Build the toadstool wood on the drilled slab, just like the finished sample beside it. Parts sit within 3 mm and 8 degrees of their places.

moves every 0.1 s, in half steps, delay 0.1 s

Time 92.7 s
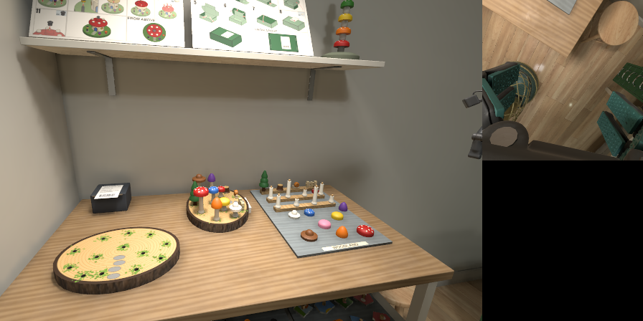C517 R653534393500600500589500546112e616426290

hold
B502500503
B505500510
B510500520
R496500502 B516500530
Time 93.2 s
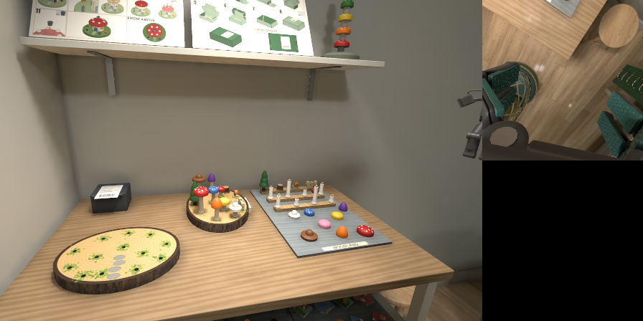C517 R647533395499600500587500549112e612426292

R494500502 B522501540
B526501549
B530502556
R498500500 B534502563
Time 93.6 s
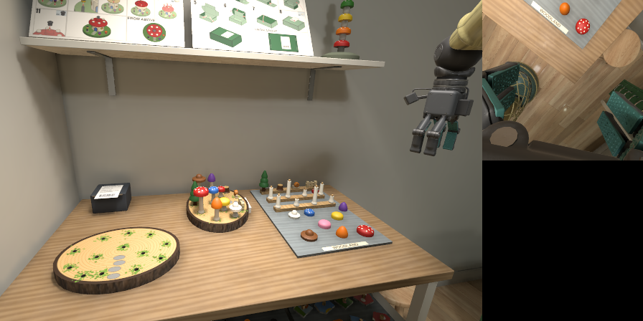C517 R613533407499600500579500561112e595426299

R496500500 B537502567
B540503572
B542503576
R496498498 B543503577
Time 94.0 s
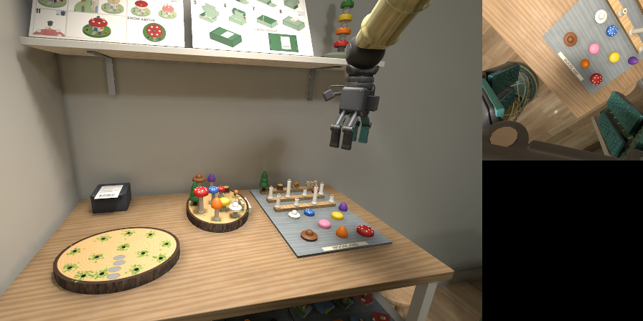C517 R561534415500600500564500577112e567426305

B543503579
B542503579
B542503576
B540503573
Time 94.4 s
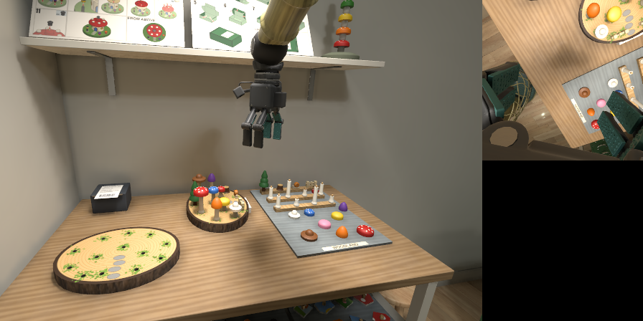C517 R503533410500600500543500590112e535426305

B537503568
B534502562
B531502554
B526502548
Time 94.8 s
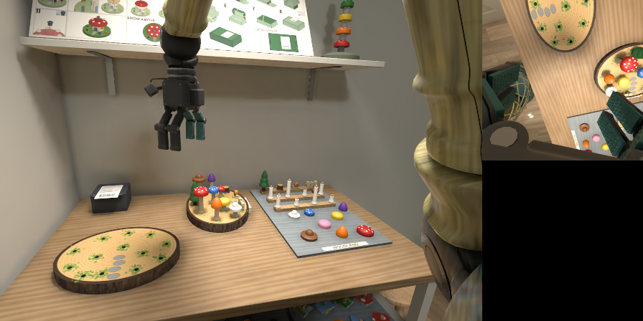C517 R459534396500600500525500597112e510426299

R504500500 B521501539
B516501529
B511501521
B506501511
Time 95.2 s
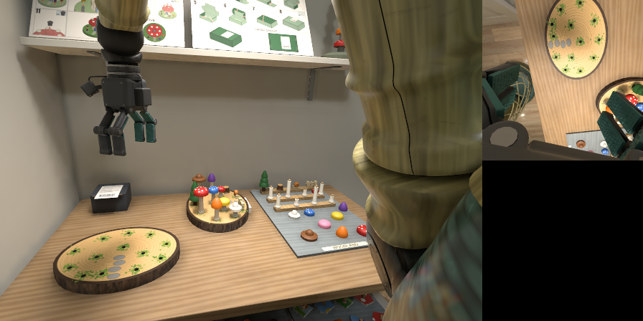C517 R438534386500600500516500599112e499426294

R504498502 B502501501
B500501491
B499501481
B499501472
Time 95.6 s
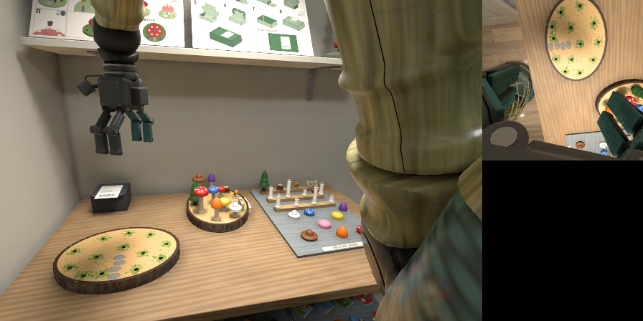C517 R442533389500600500518500598112e500426296

B500501463
R502500500 B500501454
B500501445
R504498502 B500501438
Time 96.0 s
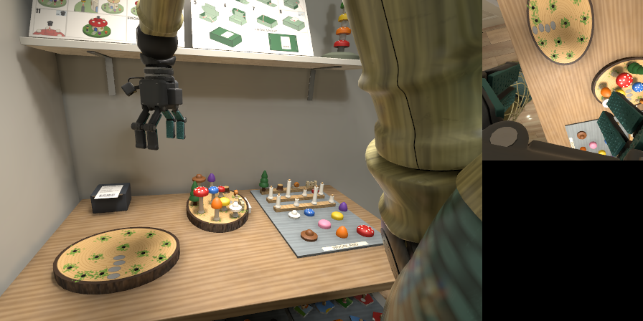C517 R462534405500600500532500595112e506426305

B500501433
B500501428
B501501425
R502500500 B501501422
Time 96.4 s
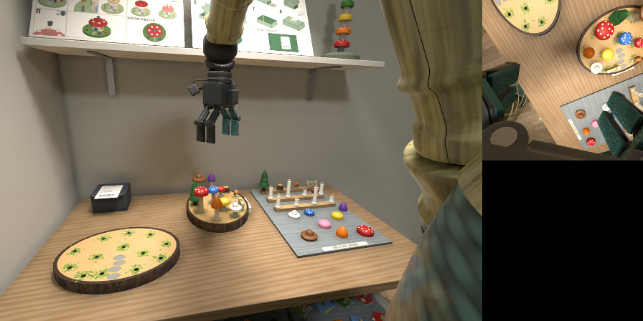C517 R497533424500600500551500586112e519426316

B500501420
B500501419
B501501421
B501501424
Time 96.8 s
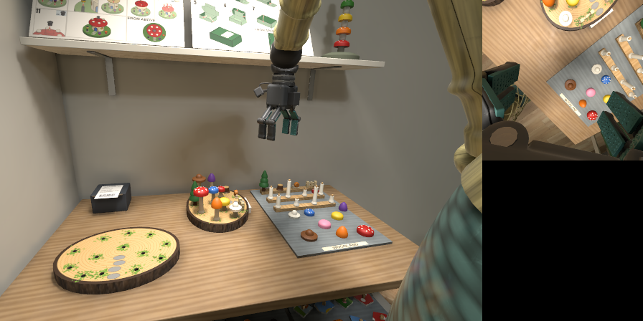C517 R542534435499600500571500571112e537426326

B501501428
B501501433
R498498498 B501501438
B501501445
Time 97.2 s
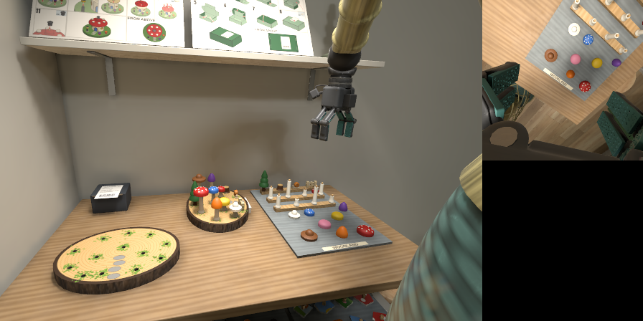C517 R580534436499600500584500555112e552426330

B501501452
B501501461
R498500500 B501501470
R496500500 B500501479
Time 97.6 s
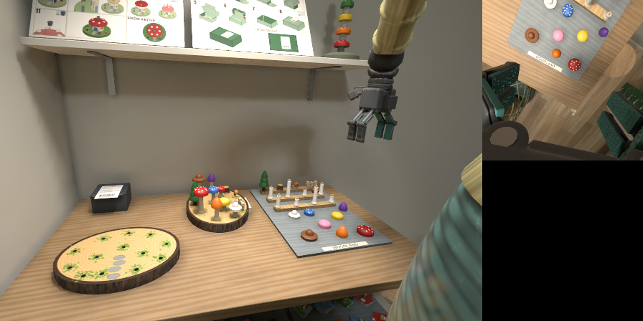C517 R602534432499600500590500544112e562426331

B500501489
R496498498
hold
hold
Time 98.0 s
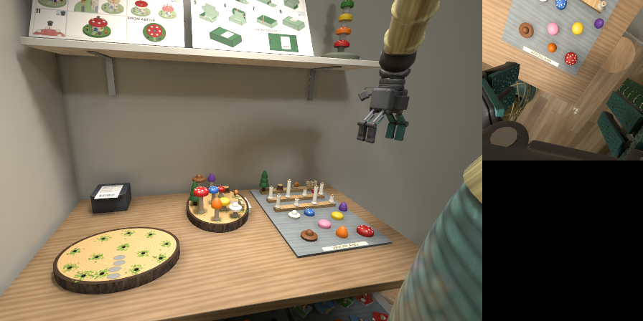C517 R605533432500600500591500542112e563426331

hold
hold
R488508508500500500460 B500500500
R472518517500500500460
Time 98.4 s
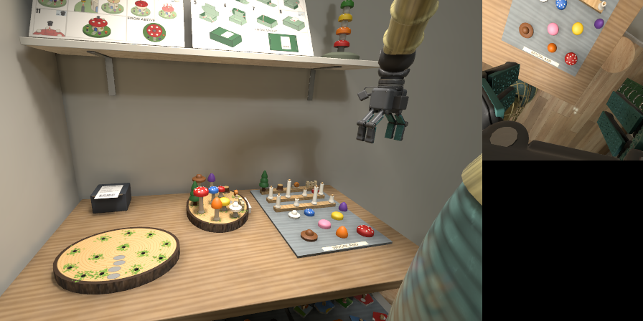C517 R604534432500600500591500542111e563426331

R457530527500500500460
R445540535500500500460
R433546542500500500460e465530539
R427550546500500500477e483526542
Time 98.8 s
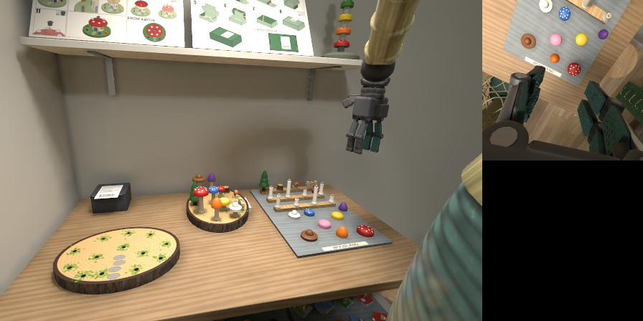C517 R593542440500600500591500542044e557431338

R425552548e501520542
R427552548
R429550548
R423552548e487530546
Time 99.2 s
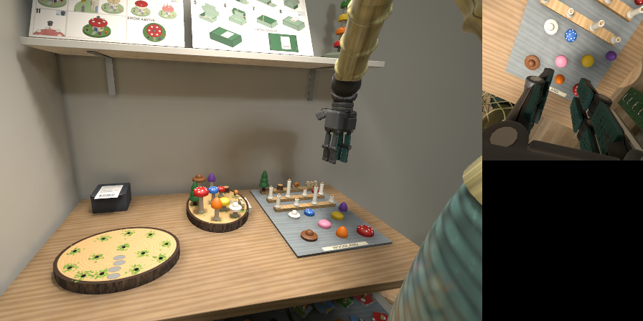C517 R577554451500600499591500542036e554438348

R423552548e499526548
R429552548
R431552548
R425554546
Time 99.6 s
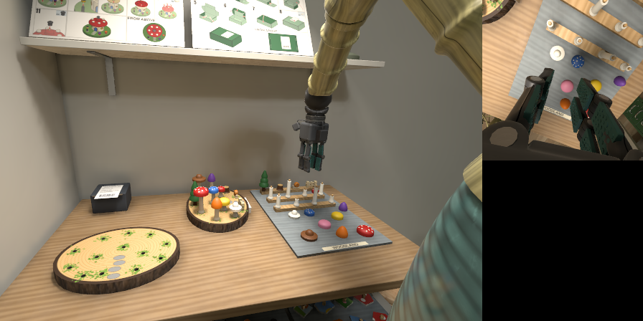C517 R560566461500600499591500542036e551446359

R427556544
R433560542e495544550
R445560537e503540548
R457558529e493540538
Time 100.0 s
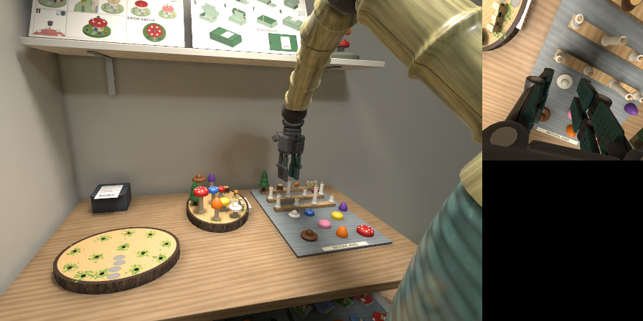C517 R546579470500600499591500542036e547456369

R474546517e489532526
R488534506
R498518502
hold
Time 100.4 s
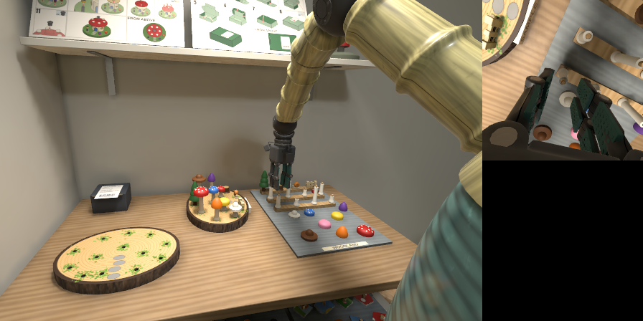C517 R542587473500600500591500542036e546462374

hold
hold
hold
R502512500
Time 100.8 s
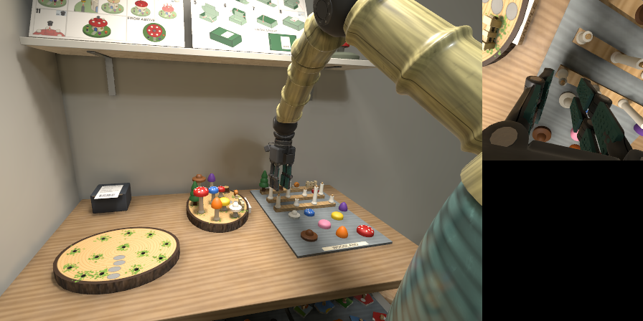C517 R542587473500600500591500542036e546461374

R502530498
R500544498
R500550500
R500550500
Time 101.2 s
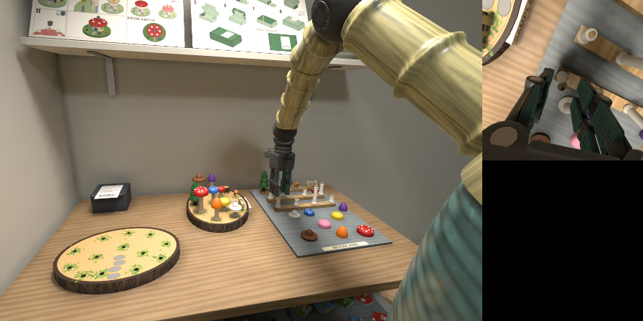C517 R542595473500600500591500542036e546465377

R500544500
R498532498
R498520498
R500510498
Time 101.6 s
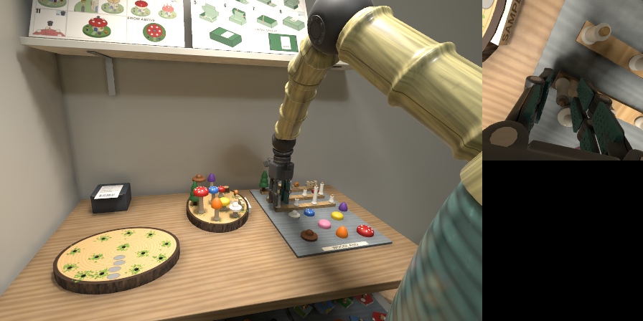C517 R542603473500600500591500542036e545469380

hold
hold
hold
R500498500500500500464
hold
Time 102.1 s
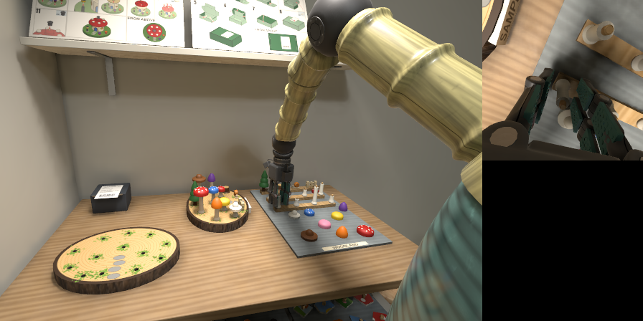C517 R542603473500600500591500542035e546469380

R500500500
hold
hold
hold
Re508498502
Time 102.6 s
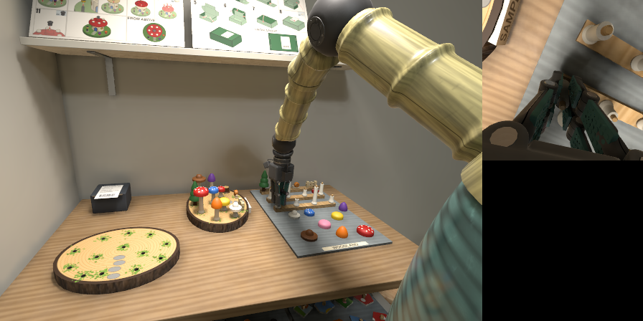C517 R542603473500600500591500542012e546469380

Re536488513
Re557482521
Re565482524
Re567484524
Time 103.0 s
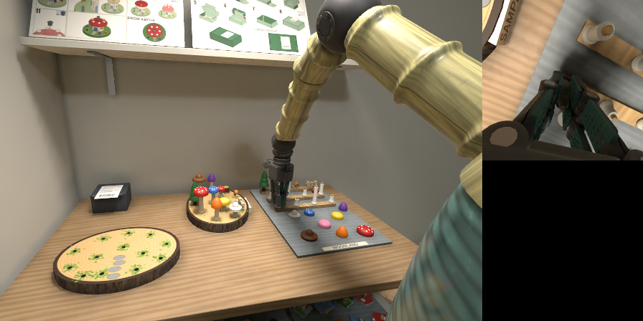C517 R542603473500600500591500542012e556466384

Re567488526
Re565492524
Re565496524
Re565498524
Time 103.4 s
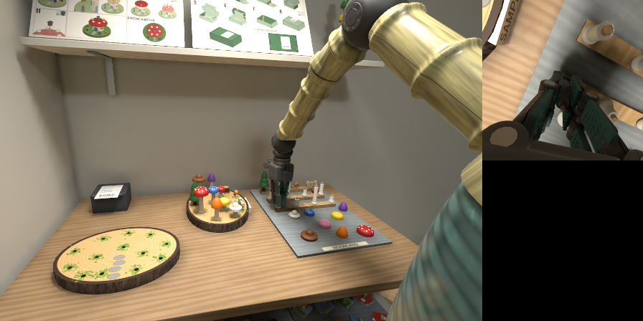C517 R542603473500600500591500542012e570464389

Re567500524
Re565504524
Re567508524
Re567512524
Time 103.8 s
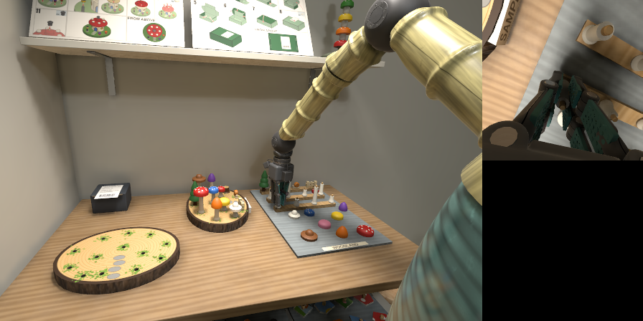C517 R542603473500600500591500542012e584465394

R500498500e565516524
Re567518524
Re567522524
Re565528524
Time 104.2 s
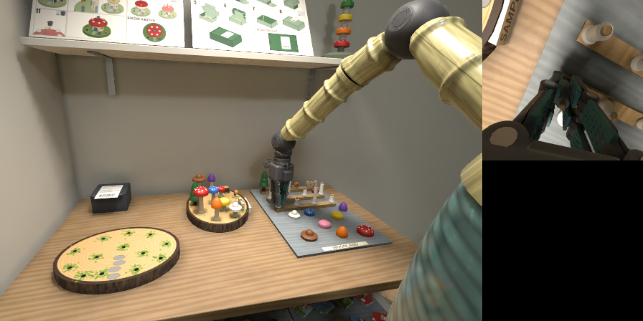C517 R542603473500600500591500542012e598469399

Re565532524
Re565536524
Re565538522
Re563544522
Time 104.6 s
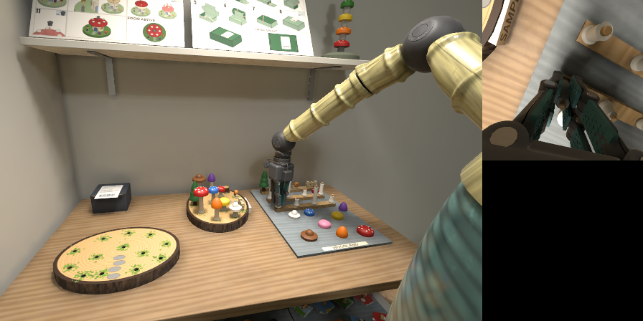C517 R542603473500600500591500542012e612476404

Re563548522
Re561552522
Re558556519
Re556560517
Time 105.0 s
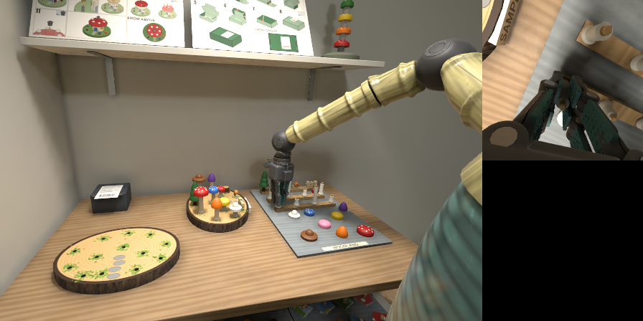C517 R542603473500600500591500542012e625487409

Re552562517
R500492500e546550511
R500476500e528518501
R498454498e512488492
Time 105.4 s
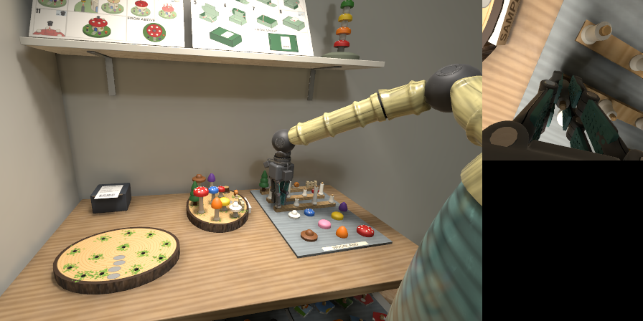C517 R542602473500600500591500542012e634497411

R492426496e504468486
R482412490e498462484
R464408481e486458486
R445418473e470458487
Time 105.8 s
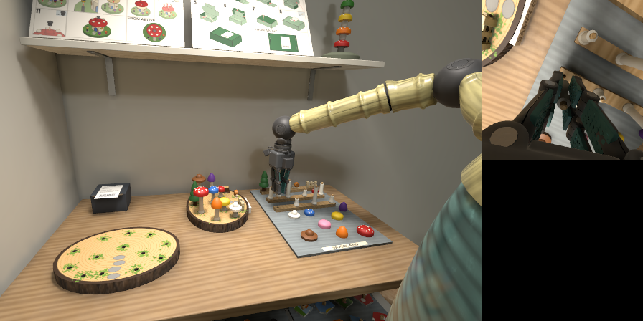C517 R540586472500600500591500542012e634489408

R427436462e454464493
R413458454e442472497
R405478452e434480500
R401492449e430488502
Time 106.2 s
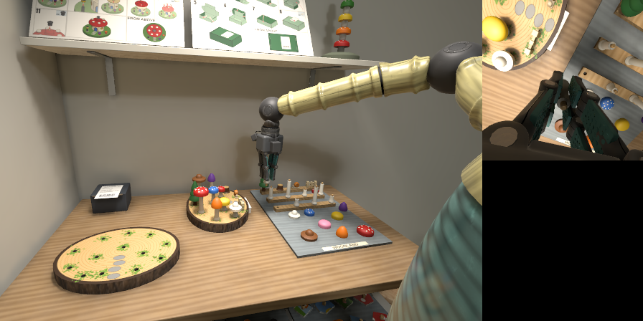C517 R523574463500600500591500542012e622483407

R403500449e428492502
R403502449e426492500
R403502449e424494498
R401502449e422496496
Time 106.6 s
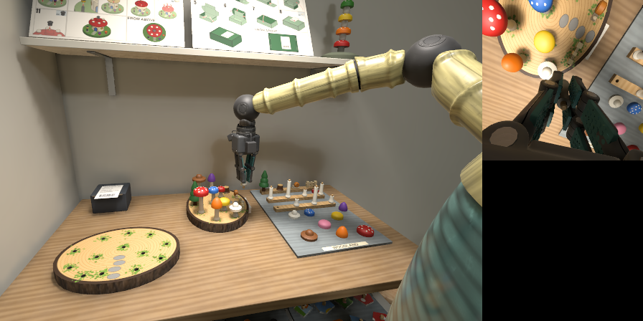C517 R502574452501600500591500542012e605481407

R401502449e420500494
R403502449e420500492
R403502449e420502488
R403500449e418504486
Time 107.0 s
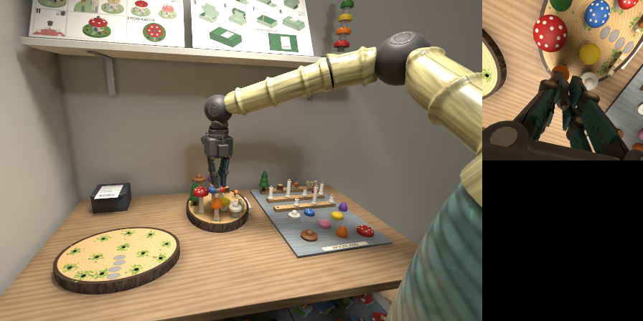C517 R480574441501600500591500542012e587481405

R403502449e418506484
R403502451e416508482
R403502449e416512480
R403502449e417514476
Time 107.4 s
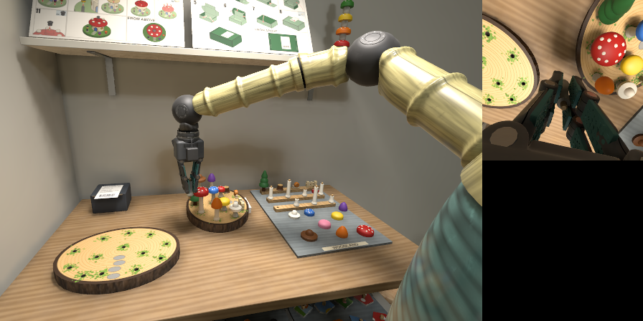C517 R459575430501600500591500542012e568483401

R403502449e417516472
R403502449e415518470
R403502449e415520466
R403502449e415524464
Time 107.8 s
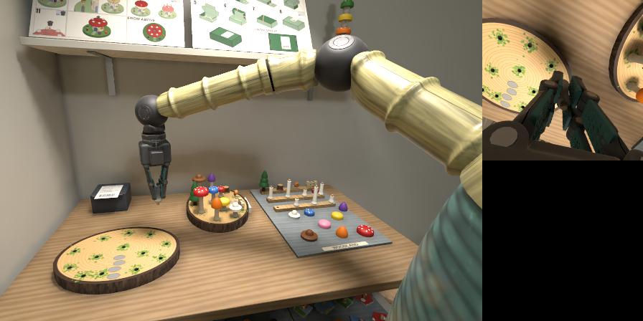C517 R437575419501600500591500542012e548487394

R403502449e415532462
R403502449e419540462
R405506450e417546458
R405514452e415548450
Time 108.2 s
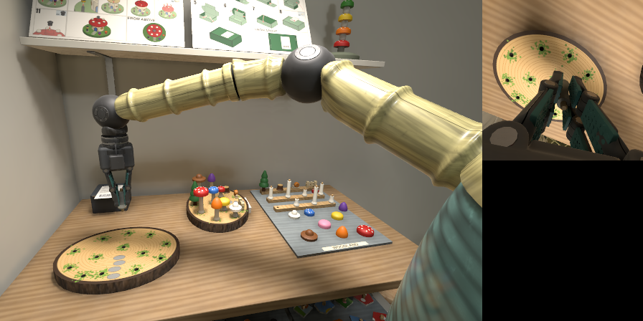C517 R416576408501600500591500542012e529496385

R407526452e413552444
R417540456e421556446
R437556468e439560458
R458562481
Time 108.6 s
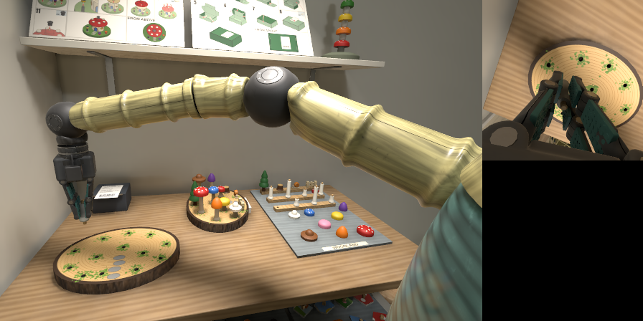C517 R397582397501600500591500542012e512509373

R482554492
R496536498
R502516500
hold
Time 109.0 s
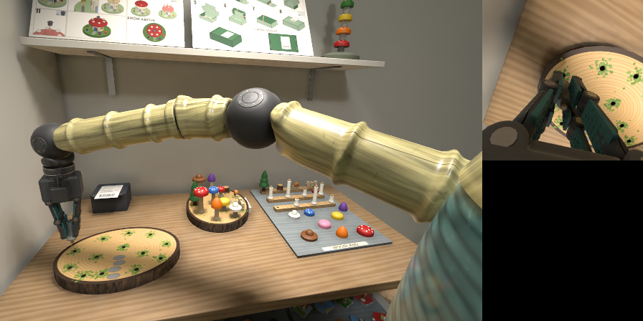C517 R393592396500600500591500542012e509514372

hold
hold
hold
R500512504
R498524506
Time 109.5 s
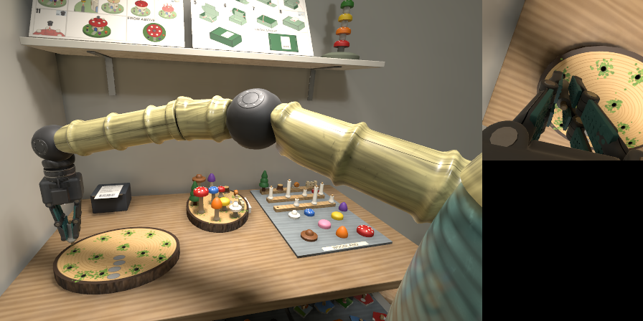C517 R393593396500600500591500542012e509515372

R498526504
R500520502
R500518500
R500518500
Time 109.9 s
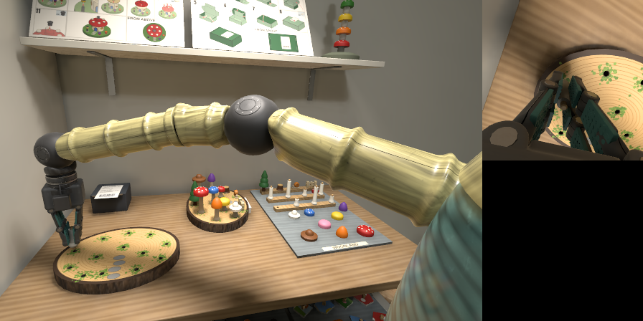C517 R393598397500600500591500542012e508518372

R500520500
R500520500
R500512500
hold
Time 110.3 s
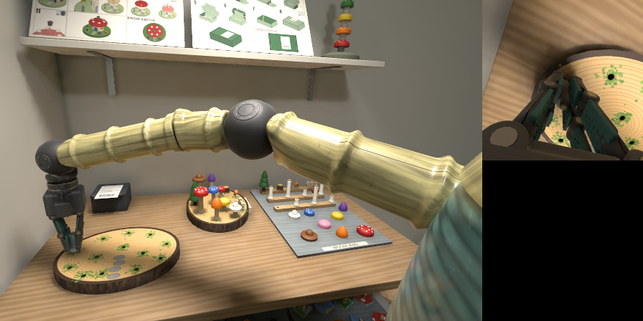C517 R392602397500600500591500542012e507519372

hold
R502506500500500500524
hold
hold
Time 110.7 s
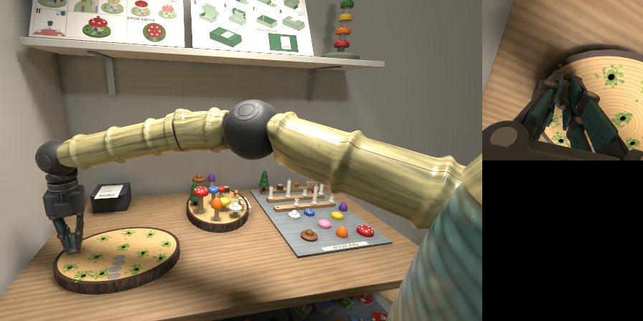C517 R393603397500600500591500542026e508519372

R500500500
hold
hold
R500488500e502504506
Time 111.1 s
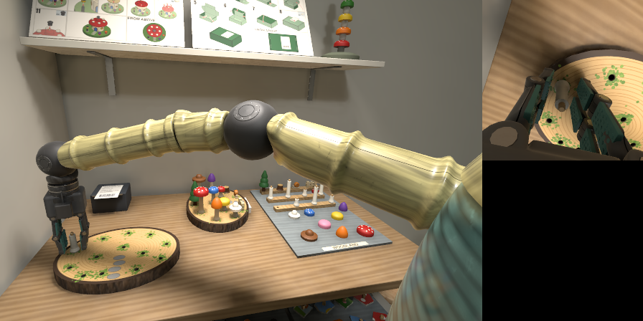C517 R393603397500600500591500542036e508519372

R500468500e504492504
R502446502
R500426500
R512416506
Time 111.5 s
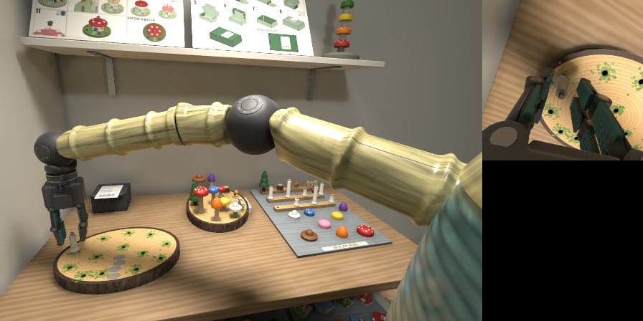C517 R393592397500600500591500542036e509514372

R531418521
R555430537
R575452548e571448554
R585472554e580456560
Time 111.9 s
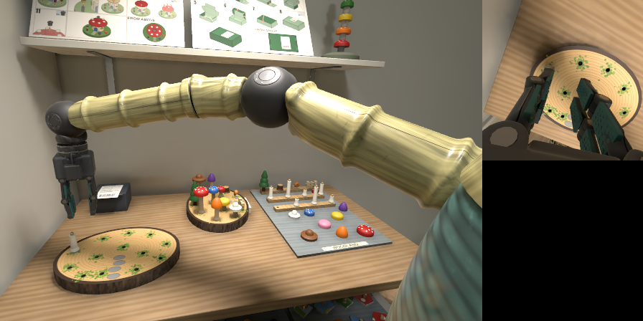C517 R404577404500600501591500542036e520501379

R587488558e581464556
R587496558e579474552
R587500556e579478548
R587502556e577480544
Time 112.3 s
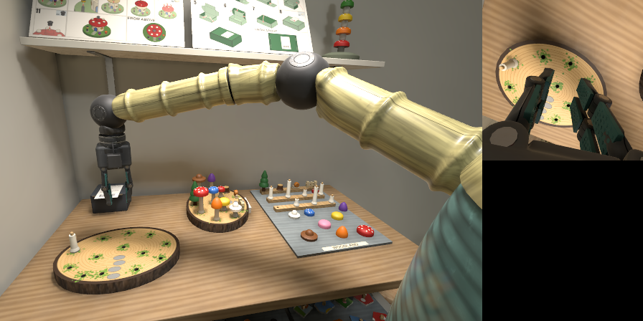C517 R423575417500600500591500542036e538494391

R589502558e577482542
R589500558e577484538
R587500558e575488534
R587502558e573490530
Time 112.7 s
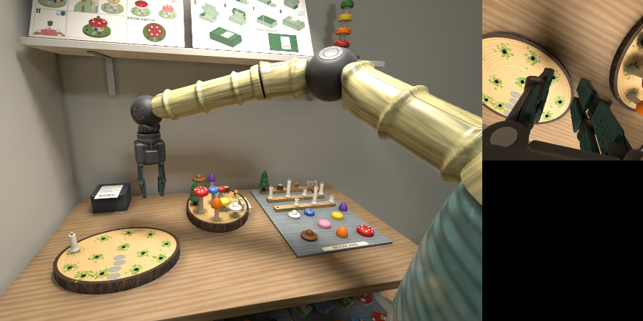C517 R442576430499600500591500542036e555490399

R587502558e573492528
R587500556e573494526
R589500556e573496524
R587502556e572498520
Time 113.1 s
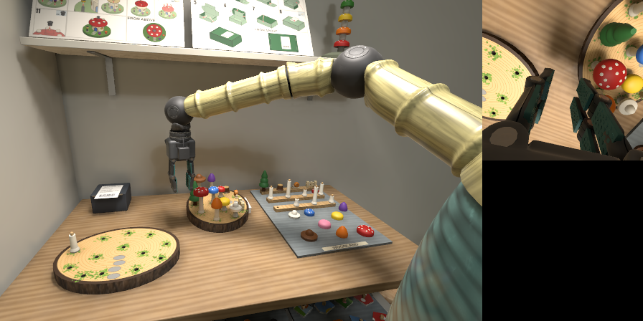C517 R461576442500600500591500542036e572489405

R587500558e570498518
R587500558e570500516
R587500558e568504516
R587502556e566506514
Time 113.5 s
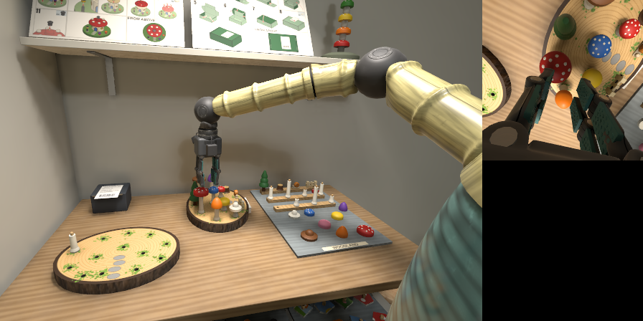C517 R481576455500600500591500542036e588489409

R587502556e564506512
R587502556e562506510
R587500558e560508508
R587502558e558508505
